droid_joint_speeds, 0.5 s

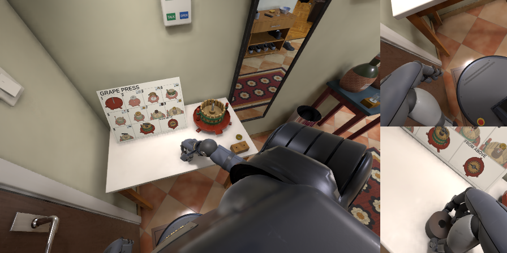R joints -20 22 -5 110 14 -50 25, 390 -267 22, 3 21 -98, 99 -14 1, 30, tips 15 15 125, 15 75 126, 6 44 74, -10 40 66, -22 39 60. L joints -35 12 -14 132 8 -85 15, 180 129 60, -48 -8 -87, -87 13 47, 96, tips 15 12 123, 21 -106 124, 4 -106 125, -13 -107 122, -28 -104 102. Torso joints 795. Base. Head -39 53. Camera 89 -75 743, 48 -36 -80, -63 -78 -2

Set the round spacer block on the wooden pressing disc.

[0.00, 0.01, 0.02, 0.08, 0.01, -0.08, 0.03, 0.87, 0.002, 0.041, -0.008, 0.004, -0.036, -0.009, 0.000, -0.001, -0.010, 0.000, 0.001, -0.010, 0.002, 0.000, -0.007, 0.00, 0.00, 0.00, 0.00, 0.00, 0.00, 0.00, 0.00, 0.000, 0.000, 0.000, 0.000, 0.000, 0.000, 0.000, 0.000, 0.000, 0.000, 0.000, 0.000, 0.000, 0.000, 0.000, 0.000, 0.000, 0.000, 0.000, 0.00, 0.00]
